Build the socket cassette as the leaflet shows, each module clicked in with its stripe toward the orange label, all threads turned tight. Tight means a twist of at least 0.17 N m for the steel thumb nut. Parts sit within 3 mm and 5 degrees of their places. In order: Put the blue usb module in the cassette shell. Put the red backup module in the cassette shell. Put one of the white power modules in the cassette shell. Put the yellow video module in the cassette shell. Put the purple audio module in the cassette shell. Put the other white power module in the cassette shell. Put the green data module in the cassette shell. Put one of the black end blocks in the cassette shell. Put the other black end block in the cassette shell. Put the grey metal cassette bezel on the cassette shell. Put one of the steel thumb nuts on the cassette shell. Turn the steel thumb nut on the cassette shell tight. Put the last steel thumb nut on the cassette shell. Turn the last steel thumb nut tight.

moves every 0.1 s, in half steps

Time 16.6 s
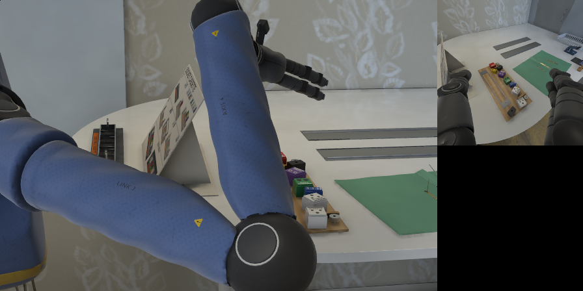C519 R534579589542545579588502452152t500408677i515590678m485590678e515599436

R497496502
R497492502
R495480503e491490489
R495464503e491472489
R495450503e490458487
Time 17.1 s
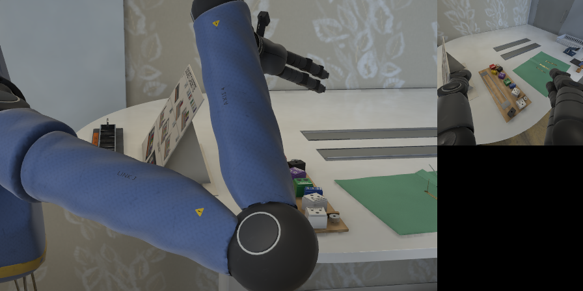C519 R534573589542545579588503452152t500408677i515590678m485590678e515595436

R494442501e492452491
R496440500e493452492
R497444502e494458490
R497452502e492464491
R497456502e491464489
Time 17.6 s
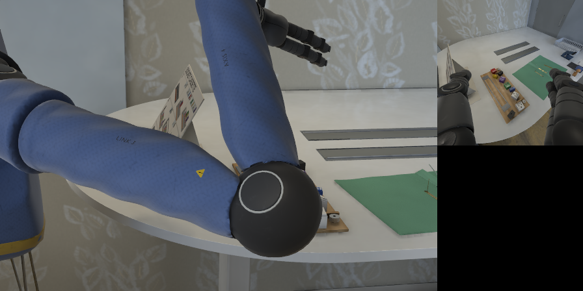C519 R534560589542545579588503452152t500408677i515590678m485590678e515582436

R497464502e488468484
R497480502e487484482
hold
hold
hold
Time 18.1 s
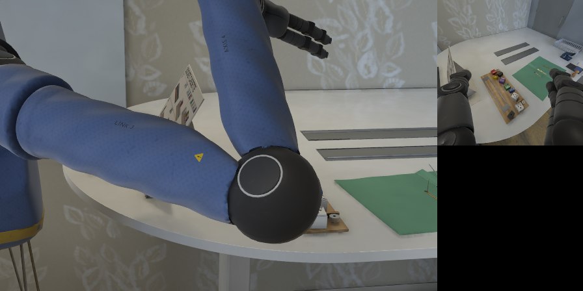C519 R535556589542545579588503452152t500408677i515590678m485590678e515577436

R495494503 B499503500
B497511501
B495522502
B492533503
B489544504
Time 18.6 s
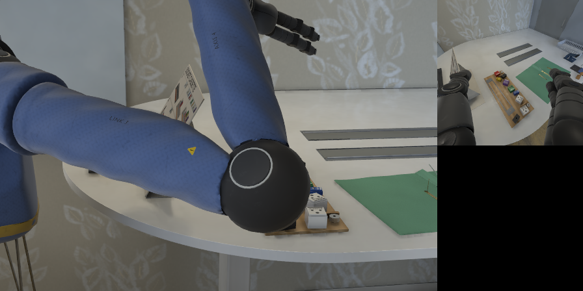C519 R528556599541545579588503453152t500408677i515590678m485590678e511576445

B488552505
B486559505
B485563505
B484565506
B484564506
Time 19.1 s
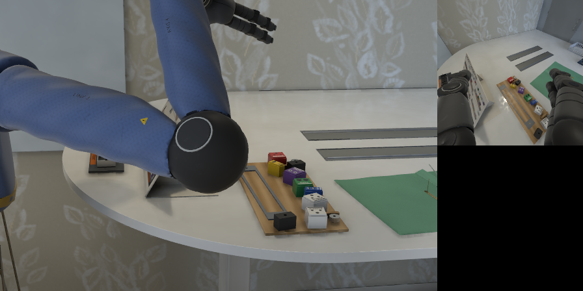C519 R507556630540545580589503454152t500408677i515590678m485590678e494576473

B485563506
B486558505
B487552505
B489545504
B492535503
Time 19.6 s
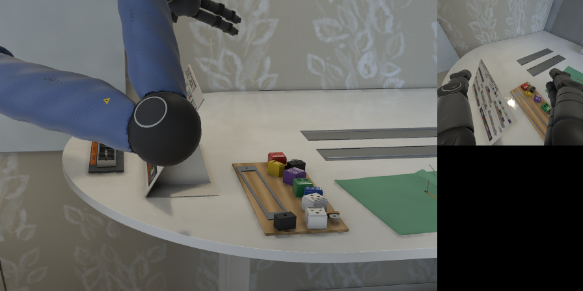C519 R489556655539545581590502456152t500408677i515590678m485590678e477577498

B495524502
B497511501
hold
hold
hold
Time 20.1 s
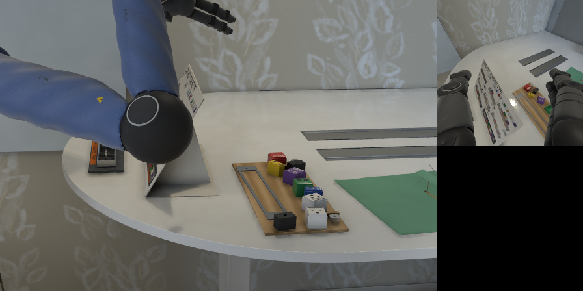C519 R487556658538545581590503456152t500408677i515590678m485590678e473577503

hold
hold
hold
hold
hold
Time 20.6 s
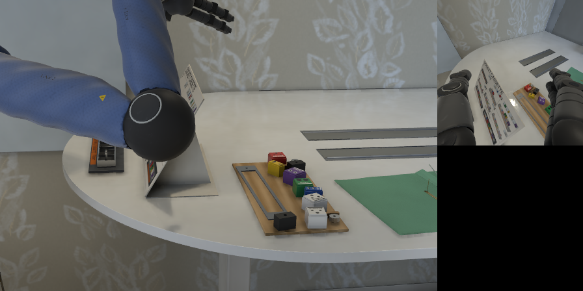C519 R486556659538545581590502456152t500408677i515590678m485590678e474577505

R497498499501502502500t500506500i500494500m500494500e490498487
R498496501502504508500t500512500i500488500m500488500e487486482
R503496501503512521500t500511500i500489500m500489500e486464476
R511496498505522535500t500509499i500490499m500490499
R521494492505536551500t500507499i500490499m500490499
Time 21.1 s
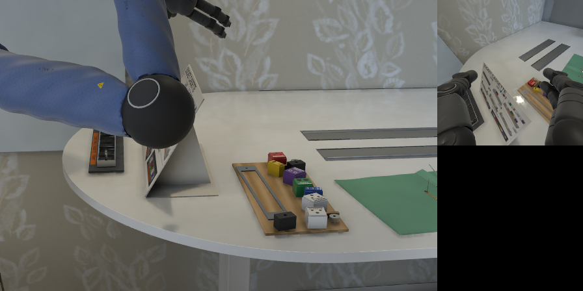C519 R489556658539549578581521446130t500422677i515575678m485575678e474570504

R530494491505546562500t500506500i500489500m500489500e513446518
R530496491503546555500t500506500i500488500m500488500
R526496489500540542500t500507500i500488500m500488500e511454522
R524498490497536534500t500508500i500488500m500488500e502444511
R523496491496534533500t500508500i500488500m500488500e492426498
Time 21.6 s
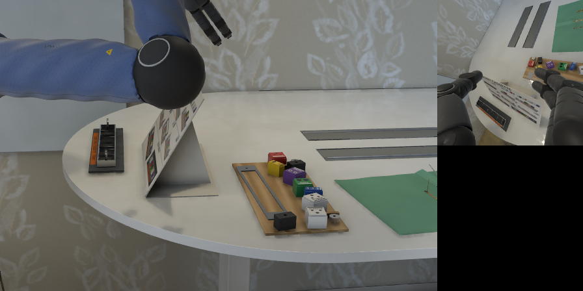C519 R498556655541565564540551423102t500433677i515557678m485557678e478556510

R523496491497534530500t500508500i500488500m500488500e486420497
R524498493499536529500t500509500i500488500m500488500e484424493
R525502492498538527500t500510500i500488500m500488500e483422499
R527504491496536528500t500510500i500489500m500489500e483426503
R532506490496540528500t500509500i500495500m500495500e484426508
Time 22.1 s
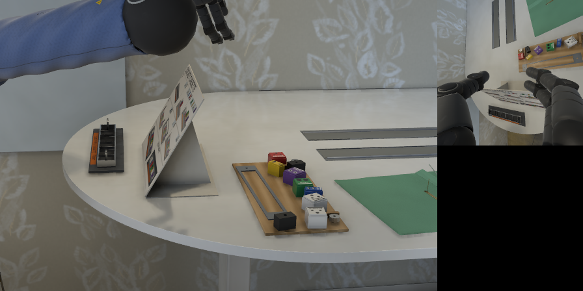C519 R505558652540577549497555416070t500447677i515540678m485540678e474534512

R533512489496546528500t500511500i500496500m500496500e482422513
R533514489496552528500t500512500e483418522
R538520486497558530500t500501500e483418529
R547534485498572532500t500508499i500491499m500491499e487420541
R559546481502584531500t500505500i500499500m500499500e485420549
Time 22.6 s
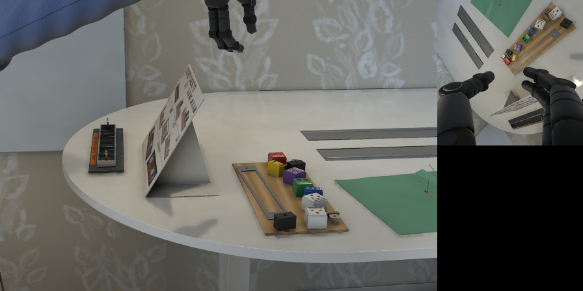C519 R518566647537589526439545435053t500459676i515534678m485534678e470511519

R563554481508590528500t500511498i500494499m500494499e476418542
R561556477514590524500t500502500i500503500m500503500e470422532
R562556474523592519500e470434520
R561556473530590515500t500497501e490482503
R561558473533588513500e515536486
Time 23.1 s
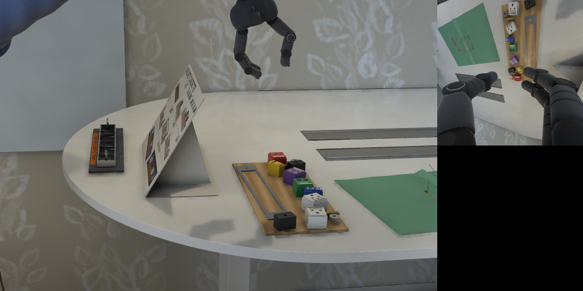C519 R535581639534593514406532513051t500462676i515536678m485536678e464494527

R563562473537588511500e528564476
R563562476538586510500e527566475
R561560477538588510500
R558558479538588510500
R554558481538588510500e523566479
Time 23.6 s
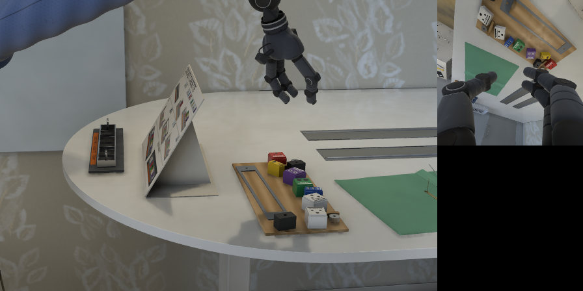C519 R553598632538591517446506584052t500462677i515536678m485536678e471510522

R548558483540586508500e519562481
R542558484540586508500e517562482
R531560486540588508500e517560485
R521560492540588508500e517558490
R512558497540588508500e516556492
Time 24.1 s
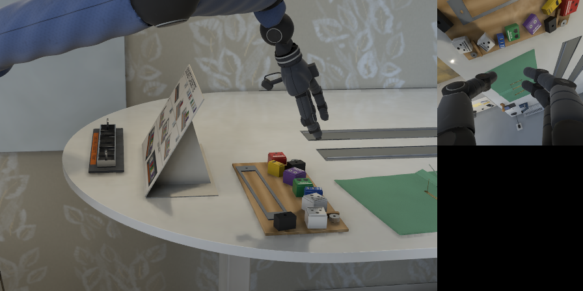C519 R563615628544588516525471592052t500462677i515536678m485536678e475523519

R503558501538586512500e518550503
R499558503534588522500e522540522
R500554504530590531500e530532545
R500552504522590540500e537526569
R500548504512586547500e537516585
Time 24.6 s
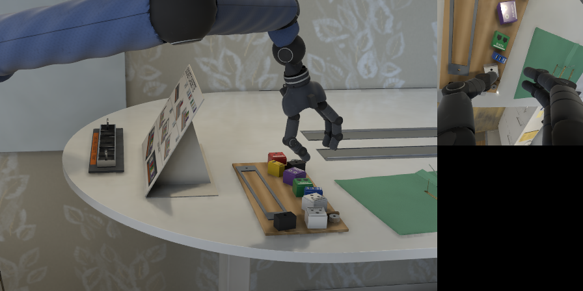C519 R564631628529595508589470533052t500462677i515536678m485536678e482532528

R500540504503574543500e533498597
R499532503498558536500e527498591
R499518503497536523500e519502566
R497510499496518512500e511498545
R496502498498508504500e506492529
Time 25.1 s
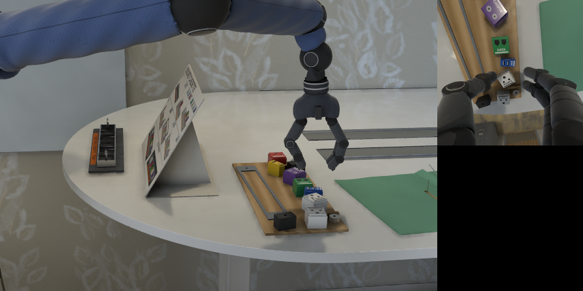C519 R564638627507600500600493496052t500462677i515536678m485536678e488531546

hold
Re502496511
hold
hold
hold
hold
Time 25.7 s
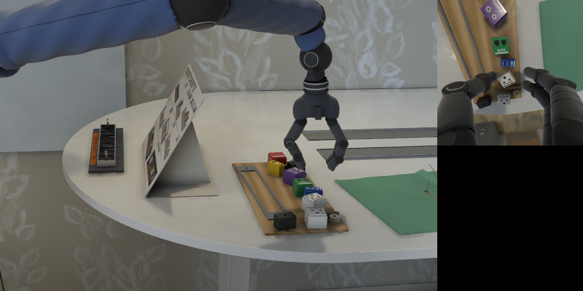C519 R564638628508600500600492495052t500462677i515536678m485536678e487529547

hold
hold
R495496503
R492494502
R492494502
hold
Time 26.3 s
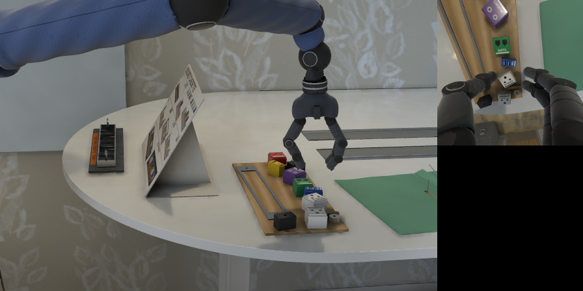C519 R564638628508600500600492495052t500462677i515536678m485536678e487529547

hold
R496500509
R496508516500498500500
R496524516
R496540512
R497550507
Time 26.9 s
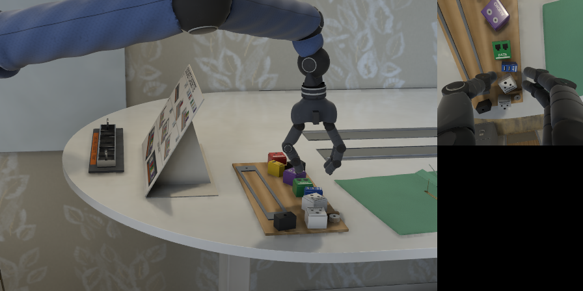C519 R563643630507600500600493496052t500462677i515536678m485536678e489532549

R498552504500500500500
R497552502e510532513
R497544502e507524512
R496530500
R496514500
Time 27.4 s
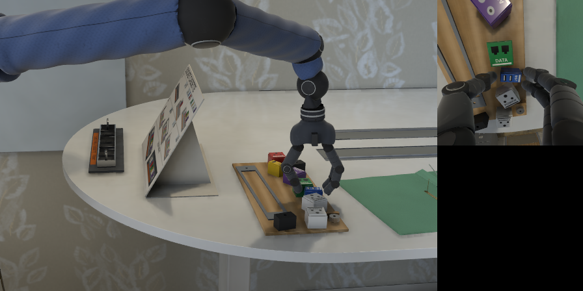C519 R564656631507600499600493496052t500462677i515536678m485536678e490538551

hold
hold
hold
R498496501t500505500i500496500m500496500
R500496500
R500496500t500505500i500496500m500496500
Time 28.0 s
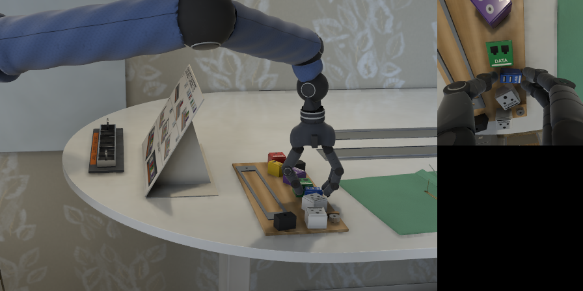C519 R564657631507600500600493496046t500465677i515533678m485533678e490538551

R500496500t500505500i500496500m500496500
Ri500496500m500496500
Rt500505499
R497492502t500515495i500490497m500490497
R497484502t500524491i500483495m500483495
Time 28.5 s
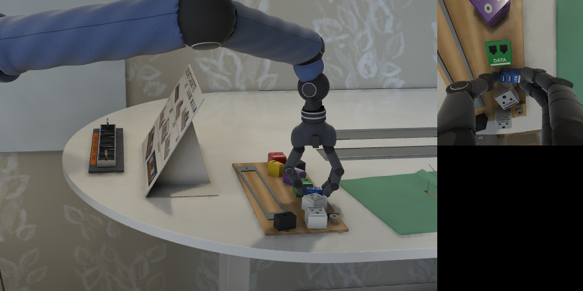C519 R564657631507600500600493496040t500469676i515531678m485531678e490538551

R497460502t500522492
R494436501
R481408511501496495500t500520493e487458487
R463392524503488486500e480446470
R443386537506476471500t500520494e470442446
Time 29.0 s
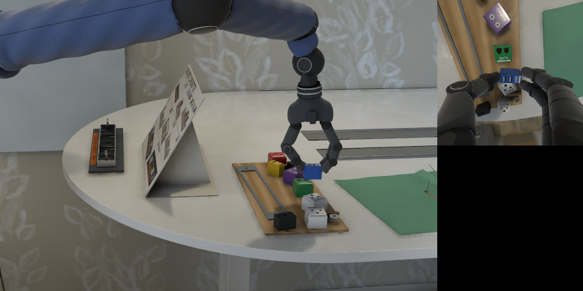C519 R561639633512599502599488500038t500470676i515530677m485531678e487529546

R426392547507466458500
R415400553506454452500
R413406557503446451500e467466441
R412412563497442460500t500518494i500485496m500485496e471462464
R411414565490442471500e478460487
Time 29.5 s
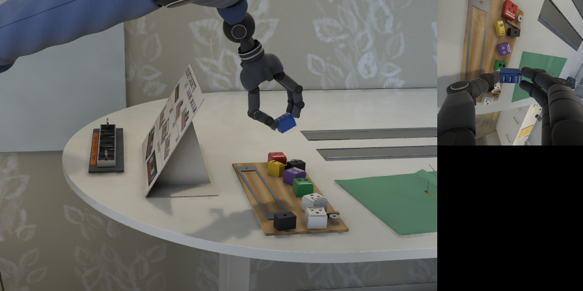C519 R541613648547587517578450539038t500470676i515530677m485531678e477516531

R411416570484442482500i500486496e484456508
R409420569480444491500t500517494e484450519
R404424570478442495500e484450528
R404426570480444494500e485450533
R403430572480442494500e487450536
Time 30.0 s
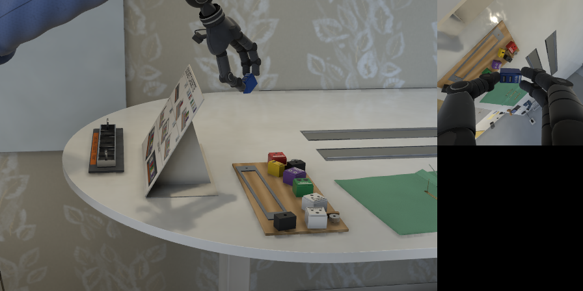C519 R515590668545585528535454582038t500470676i515530677m485531678e472498540

R403438575481442495500e488454542
R398450578482442494500e488458547
R393458581483442491500e490462553
R393472581483442491500e493470558
R389484583484442493500e496474563
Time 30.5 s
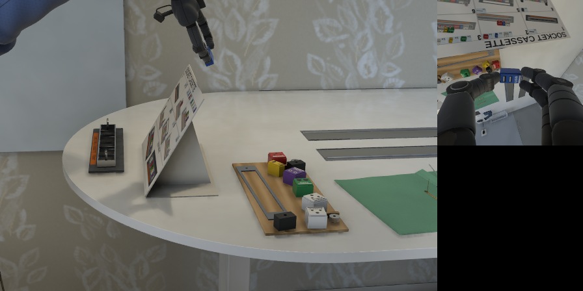C519 R491580688536587535488467594038t500470676i515530677m485531678e469487553

R391502582486442492500e501482567
R394514583488442491500e504488572
R395530582488442488500e506498580
R394542580488442488500e508504586
R395554577488440488500e510510590
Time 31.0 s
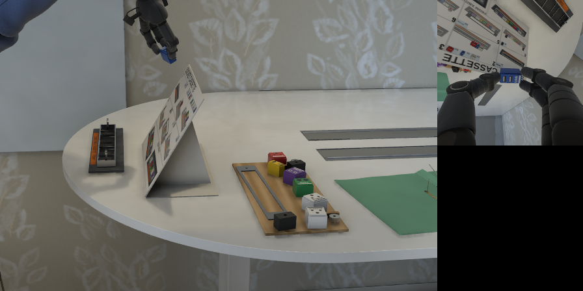C519 R463586710525589539439483577038t500470676i515530677m485531678e468482575

R401558576490442487500e509514593
R404562574490442487500e507518596
R403568572488442488500e502522604
R406572573481440493500e496524617
R411574570473442498500e487526629
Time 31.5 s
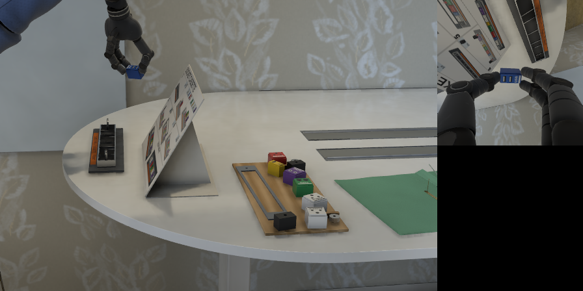C519 R438603729513592538406499535038t500470676i515530677m485531678e467485605

R419576567465444505500e477530640
R428576562460450508500e483558646
R434578556461456509500e483574646
R438582552464464510500
R451578539475476508500
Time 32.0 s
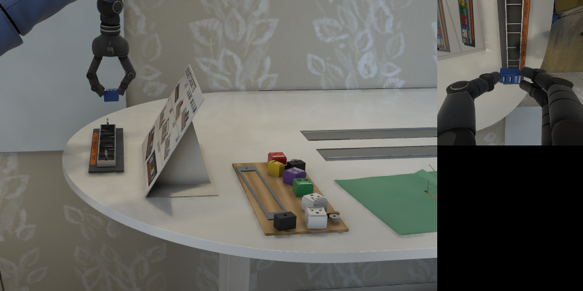C519 R419625745496600507400496492038t500470676i515530677m485531678e460498644

R463570524486488504500
R480556510494496501500
R492540502
R499522498
R499510498
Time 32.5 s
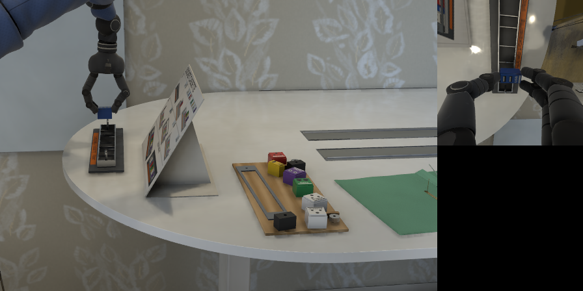C519 R414639748493600499401493486038t500470676i515530677m485531678e458507656

hold
hold
hold
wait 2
R499500498
hold
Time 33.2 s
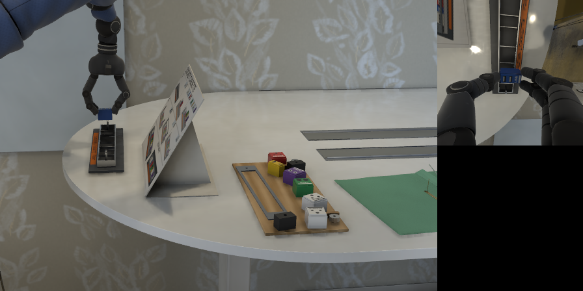C519 R414640748493600499401493486038t500470676i515530677m485531678e458508656

hold
hold
R502502503498500501500
R507506508497498502500
R507516508
R500528504e498516513
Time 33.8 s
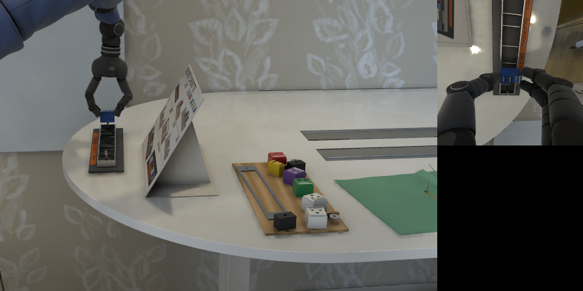C519 R416643749492600498401492486038t500470676i515530677m485531678e458509657

R496538500
R497540499
R499538498
R497534499
R496524500
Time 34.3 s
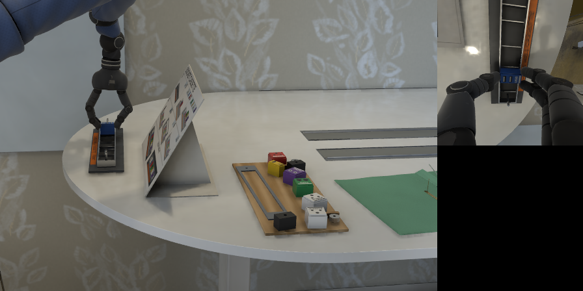C519 R416653749492600498401492486038t500470676i515530677m485531678e459515660

R498516501
R498512501
R499514498t500518495i500485496m500484496
R499516498
R499516498
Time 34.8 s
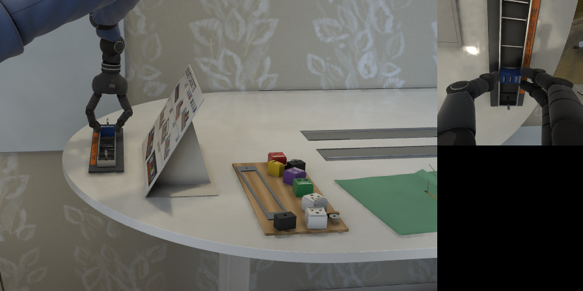C519 R416655749492600498401492486038t500470676i515530677m485531678e460518661

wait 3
R498504501t500513496i500488497m500488497
R498502501t500504499i500496499m500496499
R497498499t500499500i500501500m500501500
R499488498t500498500i500502500m500502500
R499464498t500497500i500503500m500503500e495476491
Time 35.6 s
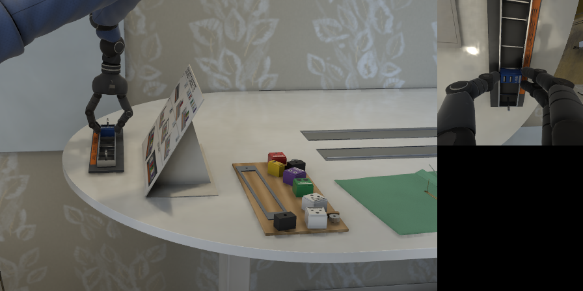C519 R416655749492600498401492486042t500468676i515533678m485533678e460518661

R502436499502502499500t500496500i500503500m500503500e497458479
R515410491510504497500t500495500m500502500e509444450
R531392481519508493500e525436415
R548386471532516488500m500501500e541436382
R558390468540522485500t500499500i500501500e547444364
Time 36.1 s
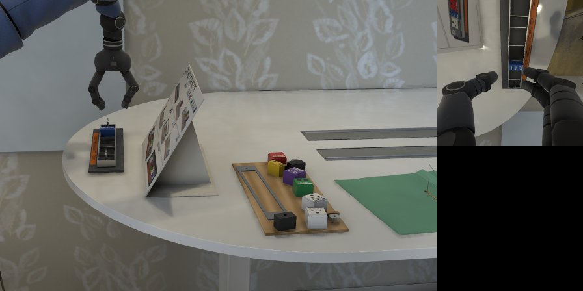C519 R424629745500599516400501494050t500463676i515536678m485536678e466499636

R567392464543526486500e546452355
R572398464539528488500e536460359
R577400465531530493500e526468372
R583402467520532498500e516472387
R589408465510532501500e509474403
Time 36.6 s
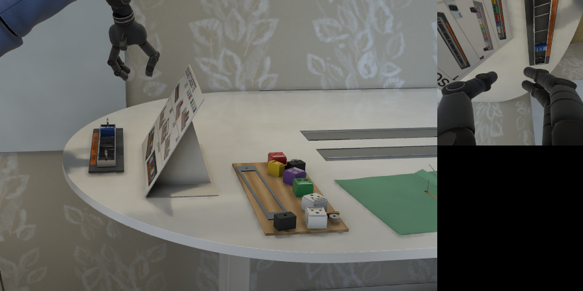C519 R444604737515590540402507520051t500463676i515536678m485536678e471491608

R592416463505530501500e504478414
R597424460504530502500e504484421
R605434458502532503500e504490425
R611448456504532502500e505498431
R616464453504532502500e510508435
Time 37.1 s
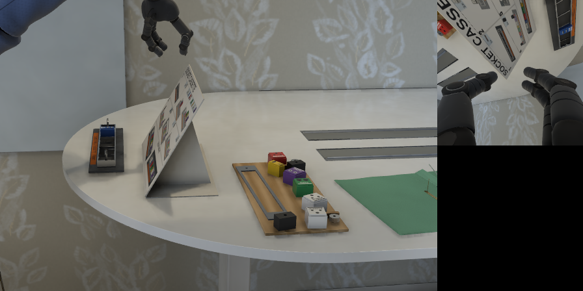C519 R472586725523589539412502547051t500463676i515536678m485536678e471486587

R616486453505530501500e515518444
R616506453505530501500e519528451
R615528454505532501500e526540458
R611544456505532501500e529548464
R605560458507530500500e531554470
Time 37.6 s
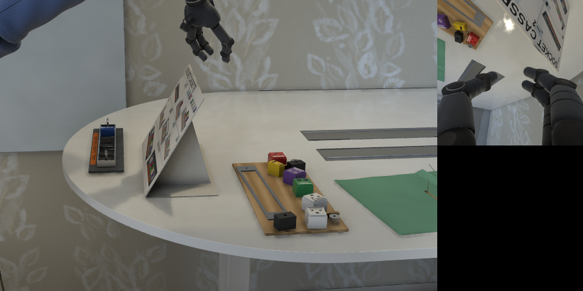C519 R504589711531588536429496570051t500463676i515536678m485536678e476494574

R597572460507530500500e533560473
R591582461507530500500e533564478
R586590464507530503500e534570487
R581598468502532511500e533570501
R577600472498532520500e531568521
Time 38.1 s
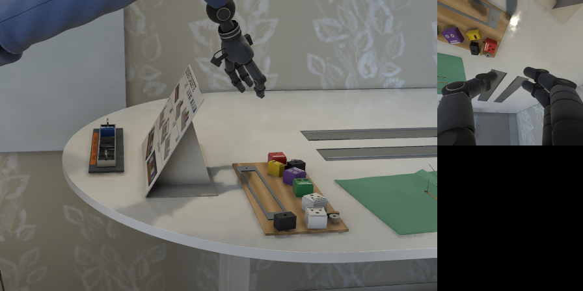C519 R530612700536588531451489587051t500463676i515536678m485536678e484510570

R570604476488530531500e528566551
R565604480480530540500e525566583
R553596487476526542500e520566607
R539586491475522541500e513564618
R520564495481514530500e506554599
